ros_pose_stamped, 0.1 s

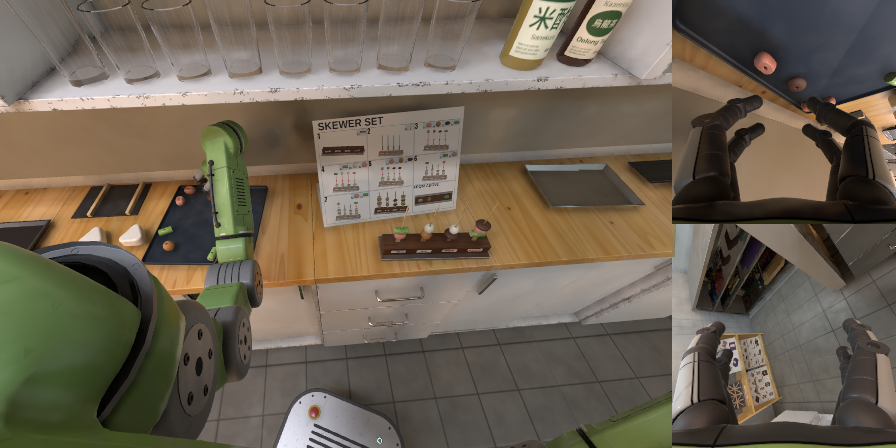R 215 -615 101, -44 -61 -66, -1 74 -67, 126, tips 18 -74 147, 18 74 147, -18 74 147, -18 -74 147. L 556 556 101, 23 55 -81, -92 39 0, 48, tips 18 32 147, 18 -32 147, -18 -31 146, -18 31 146. Base. Head 19 52. Camera 103 25 666, 58 20 -79, 33 -94 0
right_pose: {position: {x: 0.2146, y: -0.6152, z: 0.1009}, orientation: {x: -0.077, y: -0.907, z: 0.354, w: 0.213}}
right_gripper: {position: 0.1261}
right_thumb: {thumb_x: 0.0184, thumb_y: -0.0739, thumb_z: 0.1467}
right_index: {index_x: 0.0184, index_y: 0.0738, index_z: 0.1467}
right_middle: {middle_x: -0.0184, middle_y: 0.0738, middle_z: 0.1467}
right_ring: {ring_x: -0.0184, ring_y: -0.0737, ring_z: 0.1467}
left_pose: {position: {x: 0.5556, y: 0.5564, z: 0.1008}, orientation: {x: -0.526, y: 0.792, z: 0.173, w: 0.258}}
left_gripper: {position: 0.0477}
left_thumb: {thumb_x: 0.0180, thumb_y: 0.0319, thumb_z: 0.1470}
left_index: {index_x: 0.0184, index_y: -0.0318, index_z: 0.1466}
left_middle: {middle_x: -0.0184, middle_y: -0.0314, middle_z: 0.1463}
left_ring: {ring_x: -0.0184, ring_y: 0.0311, ring_z: 0.1463}
base: {forward: 0.0000, left: 0.0000, turn_left: 0.000}
head: {pan: 0.340, tilt: 0.912}

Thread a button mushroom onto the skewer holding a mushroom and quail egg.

right_pose: {position: {x: 0.2147, y: -0.6149, z: 0.1010}, orientation: {x: -0.078, y: -0.907, z: 0.354, w: 0.214}}
right_thumb: {thumb_x: 0.0184, thumb_y: -0.0738, thumb_z: 0.1467}
right_index: {index_x: 0.0184, index_y: 0.0736, index_z: 0.1467}
right_middle: {middle_x: -0.0184, middle_y: 0.0736, middle_z: 0.1467}
right_ring: {ring_x: -0.0184, ring_y: -0.0736, ring_z: 0.1467}
left_pose: {position: {x: 0.5575, y: 0.6038, z: 0.0875}, orientation: {x: -0.542, y: 0.783, z: 0.175, w: 0.251}}
left_gripper: {position: 0.0482}
left_thumb: {thumb_x: 0.0180, thumb_y: 0.0310, thumb_z: 0.1470}
left_index: {index_x: 0.0184, index_y: -0.0324, index_z: 0.1470}
left_middle: {middle_x: -0.0184, middle_y: -0.0315, middle_z: 0.1463}
left_ring: {ring_x: -0.0184, ring_y: 0.0304, ring_z: 0.1461}
base: {forward: 0.0000, left: 0.0001, turn_left: 0.000}
head: {pan: 0.342, tilt: 0.912}
